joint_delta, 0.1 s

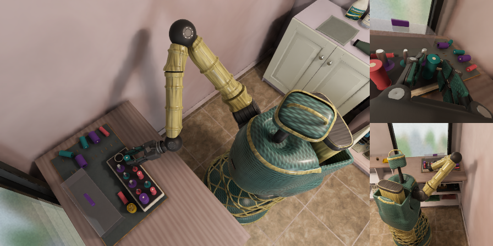R joints 144 31 35 138 33 66 128, 694 -140 105, 91 -4 -40, -5 -100 -1, 42. Torso joints 413. Base. Camera 571 294 1212, -14 -45 -88, -97 25 3

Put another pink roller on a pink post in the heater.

R524505504497525484481500 B500500500
